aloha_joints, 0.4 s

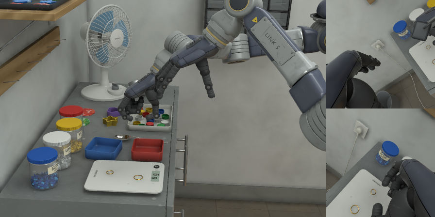R joints -6 82 -68 47 51 -66 45, 661 106 993, -2 16 -99, 99 17 0, 20, tips 17 23 106, 17 72 108, 6 43 74, -10 40 66, -22 39 59. L joints 49 89 -53 93 66 -98 33, 539 256 1139, 0 0 -100, -100 0 0, 96, tips 15 12 123, 21 -106 124, 4 -106 125, -13 -107 122, -28 -104 102. Torso joints 564. Camera 553 1213 1481, 4 -93 -37, -100 -5 2
[0.862, 1.549, -0.917, 1.625, 1.152, -1.710, 0.585, 1.00, 0.015, 0.012, 0.123, 0.021, -0.106, 0.124, 0.004, -0.106, 0.125, -0.013, -0.107, 0.122, -0.028, -0.104, 0.102, -0.100, 1.430, -1.183, 0.826, 0.882, -1.158, 0.785, 0.21, 0.017, 0.023, 0.106, 0.017, 0.072, 0.108, 0.006, 0.043, 0.074, -0.010, 0.040, 0.066, -0.022, 0.039, 0.059, 0.564]

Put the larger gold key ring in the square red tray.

[0.862, 1.548, -0.917, 1.625, 1.152, -1.710, 0.584, 1.00, 0.015, 0.012, 0.123, 0.021, -0.106, 0.124, 0.004, -0.106, 0.125, -0.013, -0.107, 0.122, -0.028, -0.104, 0.102, -0.117, 1.429, -1.181, 0.801, 0.878, -1.140, 0.783, 0.21, 0.017, 0.022, 0.106, 0.017, 0.072, 0.108, 0.006, 0.043, 0.075, -0.010, 0.040, 0.066, -0.021, 0.039, 0.059, 0.564]
